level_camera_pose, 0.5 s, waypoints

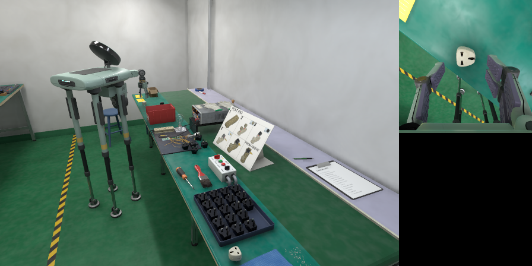R -584 685 2455, 0 100 0, 90 1 -44, 70. Base. Camera 781, 0 41 91, 100 0 0
R354671864500600500590501456070 B500500500

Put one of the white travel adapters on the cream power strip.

R354687863500600500590500455056
